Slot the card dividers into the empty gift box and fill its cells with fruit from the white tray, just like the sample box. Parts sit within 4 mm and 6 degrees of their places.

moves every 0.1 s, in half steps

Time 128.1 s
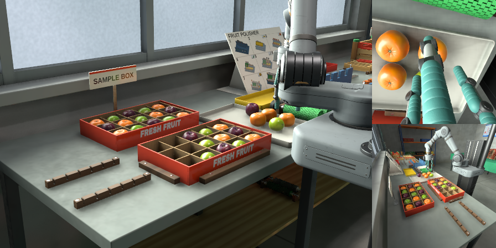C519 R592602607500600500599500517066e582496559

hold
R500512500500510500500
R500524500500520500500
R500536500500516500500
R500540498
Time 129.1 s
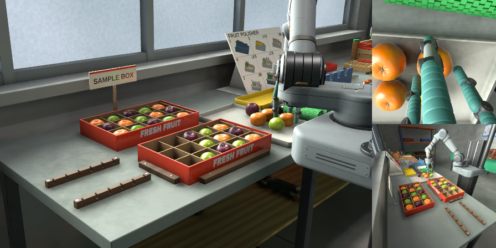C519 R592614607500600500600500507066e583501563

R500500500500500500486
hold
hold
hold
R500496500
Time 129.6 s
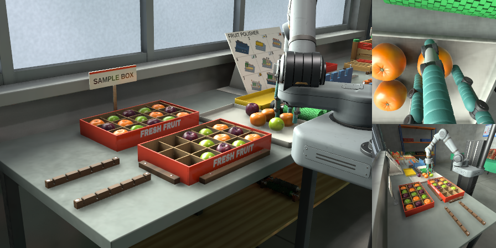C519 R592613607500600500600500507055e583501563

R500472500
R496444496
R476432478
R452438456
R431460437
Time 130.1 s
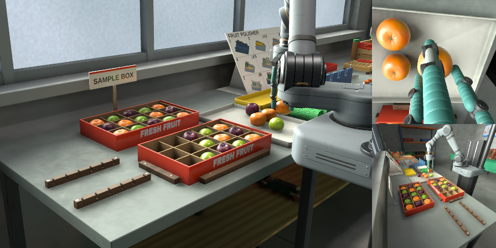C519 R585599601500600501600500507054e579494553

R420484428
R420498424
R420500424498498500500
R418500424
R418500426
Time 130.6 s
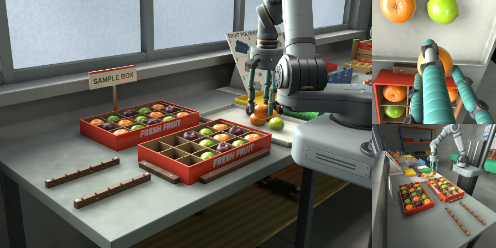C519 R562599581500600500600500508054e568489535

R418500424
R418498424
R420498424500498500500
R420500424
R418500424
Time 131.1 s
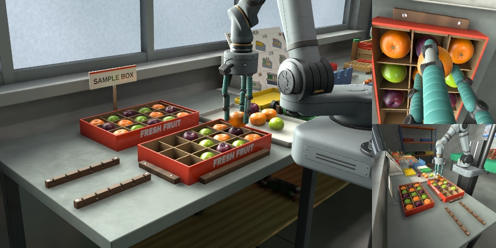C519 R540598560500600501600500509054e560487519

R418500426
R418500426498498500500
R420500428
R422500428
R424500432e471512460
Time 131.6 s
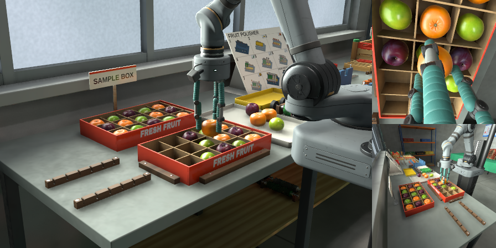C519 R517599541501600500600499510054e552488509

R433504439
R441510447
R457524461
R472534474
R485536487500498502500
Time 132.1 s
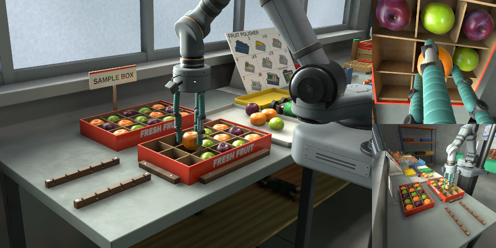C519 R505604529501600500600499510054e543493504

R496530496
R500518502
hold
hold
hold
R502500500
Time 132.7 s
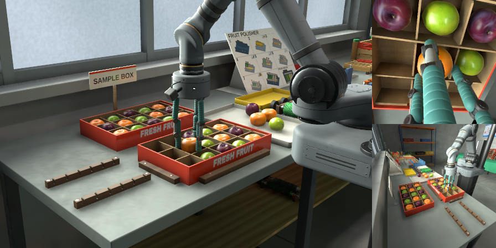C519 R505608529500600500599500510054e541494504

R502500502
hold
R502500500500500500504
hold
R500500500
